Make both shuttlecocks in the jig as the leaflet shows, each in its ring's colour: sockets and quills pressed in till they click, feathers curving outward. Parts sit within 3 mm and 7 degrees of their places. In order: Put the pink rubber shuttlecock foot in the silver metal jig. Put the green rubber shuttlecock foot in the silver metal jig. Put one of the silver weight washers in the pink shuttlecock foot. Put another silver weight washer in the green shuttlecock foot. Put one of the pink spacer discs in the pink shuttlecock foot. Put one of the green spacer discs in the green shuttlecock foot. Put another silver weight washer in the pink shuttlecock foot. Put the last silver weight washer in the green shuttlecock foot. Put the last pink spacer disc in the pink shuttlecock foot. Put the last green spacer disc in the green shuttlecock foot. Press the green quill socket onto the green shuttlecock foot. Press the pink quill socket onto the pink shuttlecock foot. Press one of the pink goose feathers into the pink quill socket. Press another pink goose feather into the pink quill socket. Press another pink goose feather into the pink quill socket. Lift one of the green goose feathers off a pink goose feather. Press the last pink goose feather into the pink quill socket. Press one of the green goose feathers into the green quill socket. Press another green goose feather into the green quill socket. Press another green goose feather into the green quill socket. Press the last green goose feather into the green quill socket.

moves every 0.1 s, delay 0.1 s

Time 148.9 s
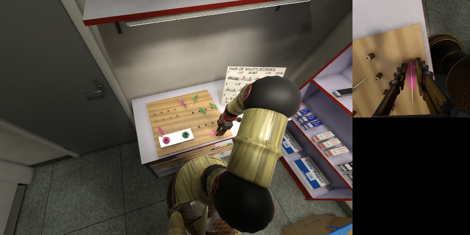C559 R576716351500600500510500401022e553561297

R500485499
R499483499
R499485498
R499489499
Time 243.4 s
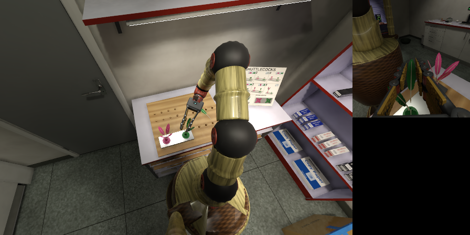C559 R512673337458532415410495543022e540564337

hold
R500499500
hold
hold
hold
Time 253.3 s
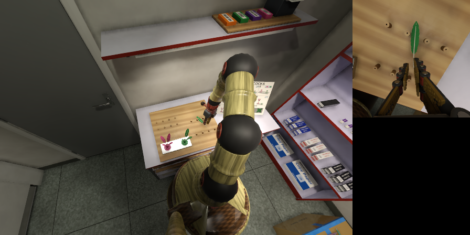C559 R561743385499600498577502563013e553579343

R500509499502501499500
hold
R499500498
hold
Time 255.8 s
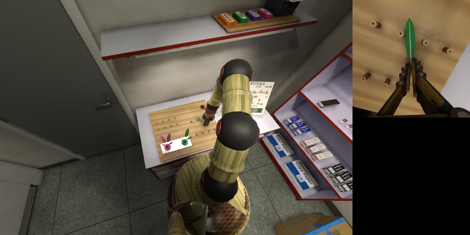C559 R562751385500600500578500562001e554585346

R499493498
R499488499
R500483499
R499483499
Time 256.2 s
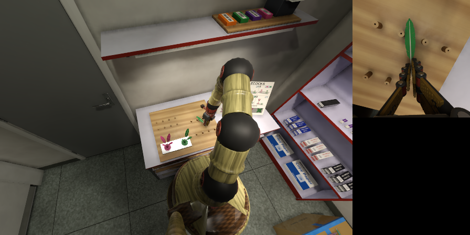C559 R561747385500600500578500562001e554582344

R500487498
R500492499
hold
hold
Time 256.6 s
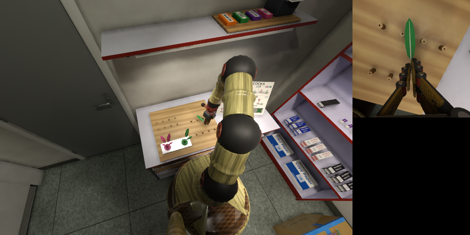C559 R562744385500600500578500562001e554579343

hold
R495497496501493499500
R489496493502484499500
R480495487504472498500
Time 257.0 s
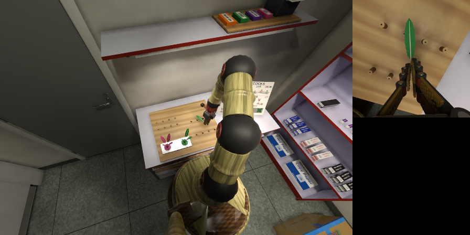C559 R560744384500600501572499570001e552578342

R475495484506464498500
R476499483506465497500
R481502487505471498500
R487509491503480499500
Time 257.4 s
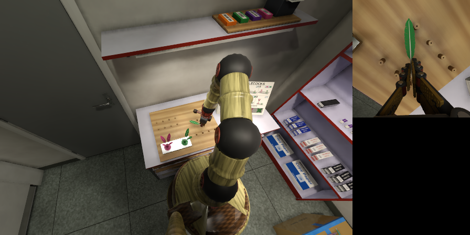C559 R551743379502600510532490594001e546575339

R492513495501488499500
R496515497500494500500
R498512499
R500508498
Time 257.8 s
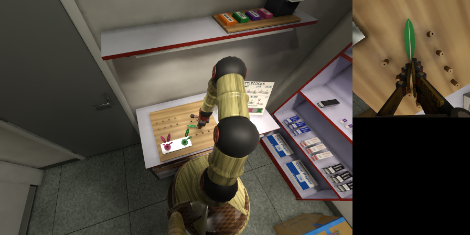C559 R549749377501599510521489597001e545580342

R500503498
hold
hold
R500499499500500500510
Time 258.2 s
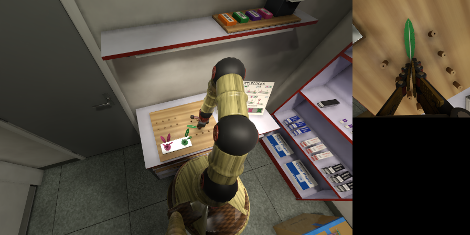C559 R549751377501599511521489597001e545581342

R500499499500500500506
hold
hold
hold
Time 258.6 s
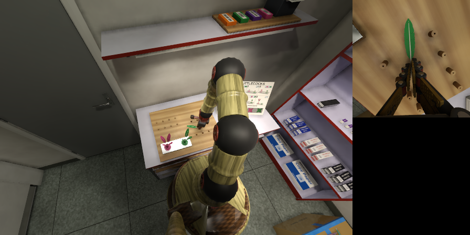C559 R549751377501599511521489597004e545581342

hold
hold
hold
R500496499
R499493499
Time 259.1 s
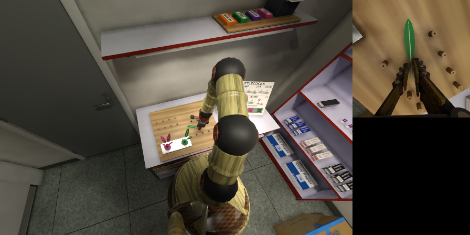C559 R549751377501599511521489597012e545581342

R495487500500500500519
R487482502499500500500
R475480505497500500500
R462482508494501501500
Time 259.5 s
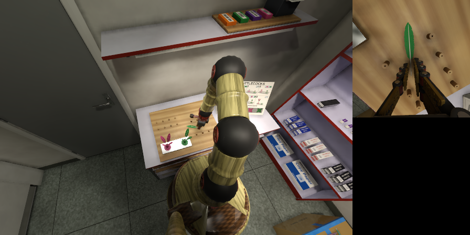C559 R545746378501600510521490597014e541576340

R456486510494501501500
R459493510494501501500
R471502506
R484509503498500501500
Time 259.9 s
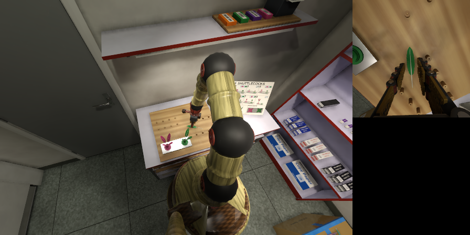C559 R530742382501600502522498597031e532576341

R494512500499500501500
R499510499
R501506499
R501502499
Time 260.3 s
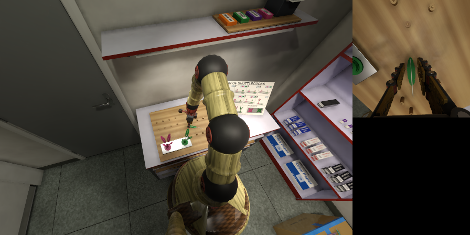C559 R527746382500600500523500597031e530580343

hold
hold
R499501499500499500500
R499504498
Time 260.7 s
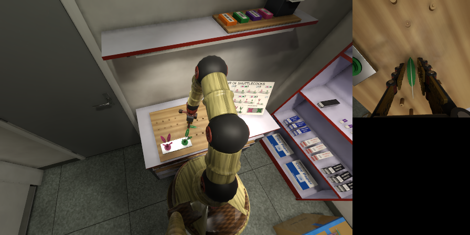C559 R527747383500600500522500598031e530580344

R499507498500498500500
R500508498
R500506499
R500503499
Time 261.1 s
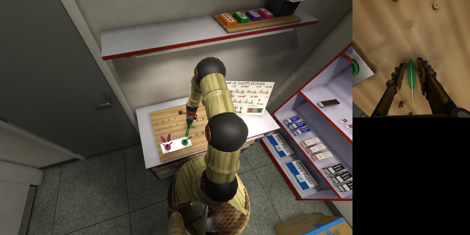C559 R527751382500600500520500598031e530583345

R500500499
R500500499500500500490
R500500499500500500490
R500500499500500500490
hold
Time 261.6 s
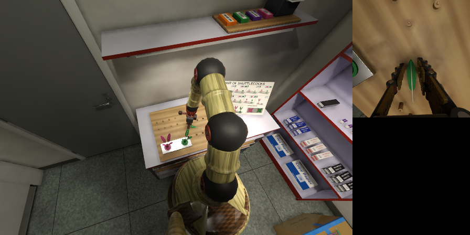C559 R526751383500600500520500598031e530583346

hold
R500500498500500500492
hold
hold
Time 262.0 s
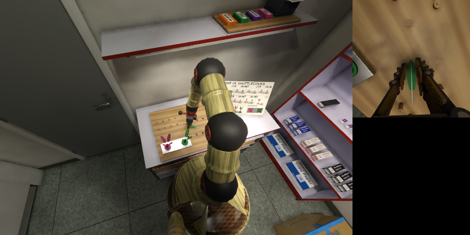C559 R526751383500600500520500598022e530584346

R501499499500500500494
R501497499
R501494499
R500488499
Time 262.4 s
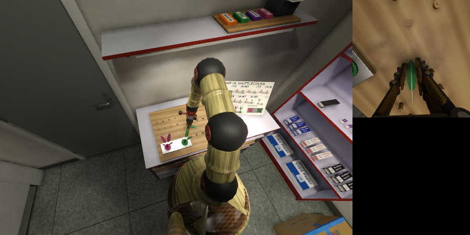C559 R527751382500600500520500598021e530583345

R500483499
R500483499
R500486499
R500492499
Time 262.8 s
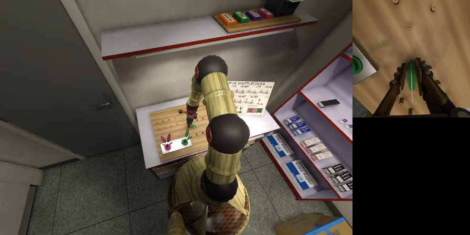C559 R527745382500600500520500598021e530578343

hold
hold
hold
R500492498
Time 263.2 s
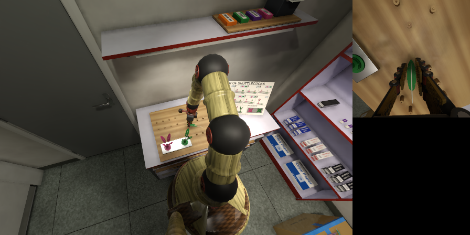C559 R527744382500600500520500598021e530578342

R500484497498500501500
R498469494495500503500
R496457491490500505500
R493446486486501508500
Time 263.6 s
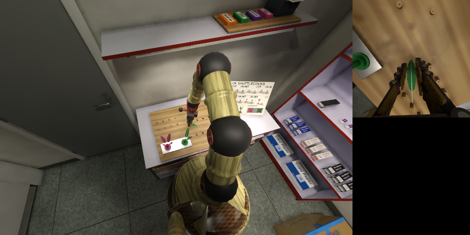C559 R526736381498600496520504598021e532570338

R491442480482502513500
R489440477481502520500
R487441475482503526500
R486445473487505533500
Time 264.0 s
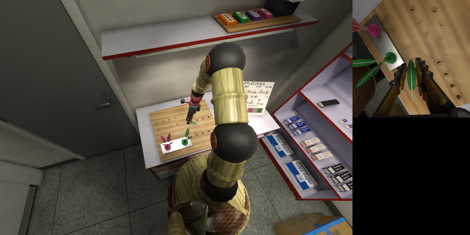C559 R522713373477594474519530593021e540560331

R485452472493508537500
R486461474501510536500
R487470476507512533500
R487478477514515529500
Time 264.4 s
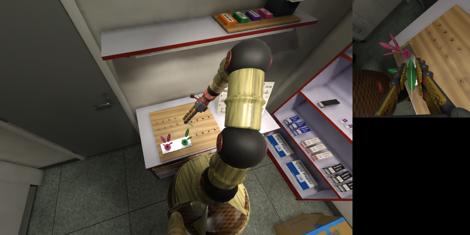C559 R516695363435572475511542590021e552557324

R487485478519519526500
R487494478524522522500
R489503479526523517500
R491512482524522512500
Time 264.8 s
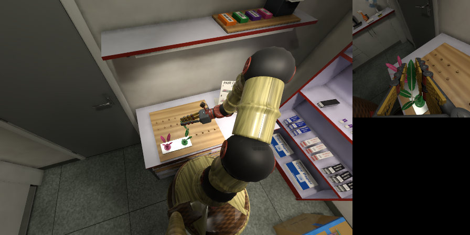C559 R510691355412546512524521595021e561560316

R493519486520518507500
R495524490514513503500
R497526494508508500500
R499523497
